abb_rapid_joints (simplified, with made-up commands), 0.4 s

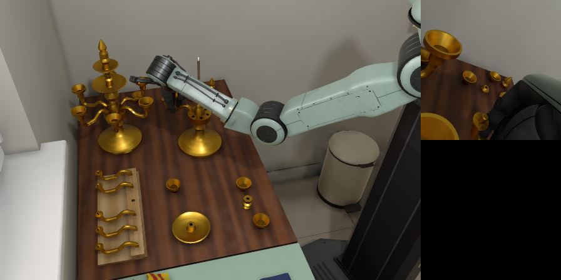R joints 47 45 67 -39 -104 72, 456 -577 145, 0 -1 -100, -66 -76 1, 6, tips 19 43 148, 30 68 150, 8 68 150, -14 52 67. Torso joints 608. Base. Camera 818 476 1009, -32 -66 -68, -90 43 0
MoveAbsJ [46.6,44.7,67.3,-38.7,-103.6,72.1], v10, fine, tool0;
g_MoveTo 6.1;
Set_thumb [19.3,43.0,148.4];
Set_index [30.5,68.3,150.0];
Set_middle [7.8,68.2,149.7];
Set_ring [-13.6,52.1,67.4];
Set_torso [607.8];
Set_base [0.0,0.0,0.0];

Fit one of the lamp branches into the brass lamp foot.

MoveAbsJ [46.6,45.0,66.8,-38.9,-103.8,72.1], v10, fine, tool0;
g_MoveTo 8.6;
Set_thumb [19.3,42.0,148.4];
Set_index [30.5,69.3,150.0];
Set_middle [7.8,69.2,149.7];
Set_ring [-13.6,52.2,67.5];
Set_base [0.1,0.0,0.0];
